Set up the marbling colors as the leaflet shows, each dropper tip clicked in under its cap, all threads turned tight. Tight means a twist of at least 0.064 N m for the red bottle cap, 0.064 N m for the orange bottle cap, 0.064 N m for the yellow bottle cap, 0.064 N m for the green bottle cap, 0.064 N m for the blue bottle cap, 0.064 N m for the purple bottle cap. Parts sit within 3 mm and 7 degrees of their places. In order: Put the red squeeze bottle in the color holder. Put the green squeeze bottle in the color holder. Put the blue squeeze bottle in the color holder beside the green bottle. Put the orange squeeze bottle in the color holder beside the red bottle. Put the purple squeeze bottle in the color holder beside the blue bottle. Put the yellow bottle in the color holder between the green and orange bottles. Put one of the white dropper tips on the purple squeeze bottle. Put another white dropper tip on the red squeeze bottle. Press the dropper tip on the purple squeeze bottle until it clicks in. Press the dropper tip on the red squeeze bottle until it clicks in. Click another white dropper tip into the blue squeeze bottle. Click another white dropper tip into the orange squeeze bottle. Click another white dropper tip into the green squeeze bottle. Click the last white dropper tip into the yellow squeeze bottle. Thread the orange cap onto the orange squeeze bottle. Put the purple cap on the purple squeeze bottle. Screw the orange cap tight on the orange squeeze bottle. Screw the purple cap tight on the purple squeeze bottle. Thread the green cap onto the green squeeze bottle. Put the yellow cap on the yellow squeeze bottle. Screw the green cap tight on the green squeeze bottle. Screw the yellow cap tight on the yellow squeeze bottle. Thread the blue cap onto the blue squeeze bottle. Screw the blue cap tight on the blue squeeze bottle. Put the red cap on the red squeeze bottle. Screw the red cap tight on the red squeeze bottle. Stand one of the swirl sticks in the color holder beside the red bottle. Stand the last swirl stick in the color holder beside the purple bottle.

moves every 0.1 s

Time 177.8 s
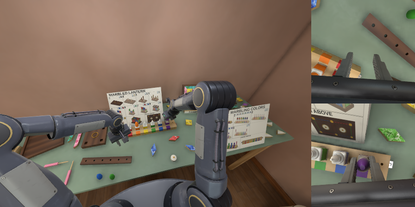C543 R523660381484593533590500545024e543548309 L451653328501600500418501443040e411550277

R500504499
R500504499
hold
hold
R500499499
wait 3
R500500499500500500514
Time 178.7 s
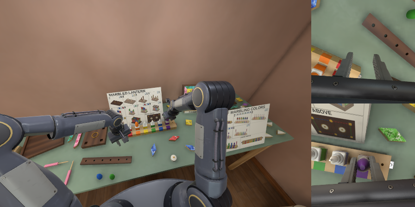C543 R523661381484593533589500545024e543548310 L451653328501600500418501443040e411550277

hold
hold
hold
R501499499497500498500
R501501497488500494500
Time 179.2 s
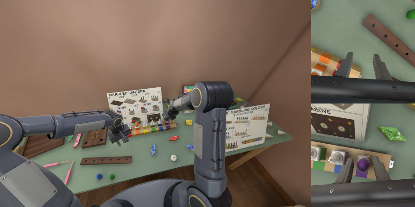C543 R523661381485594531590500545038e542548310 L451653328501600500418501443040e411550277

R501502496480500491500
R502502496477500489500
R502500497481491489500
R501499497490469493500
R501499498497450497500
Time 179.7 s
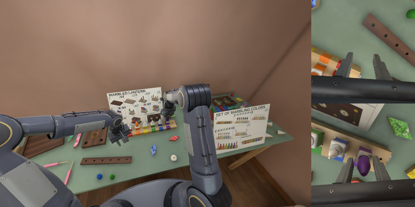C543 R524662380500600500573500569038e533556318 L451653328501600500418501443040e411550277

R502499498500443500500
R500499499500442500500
R500500499500441500500e516502504
R500500499500441500500
R500499499500441501500
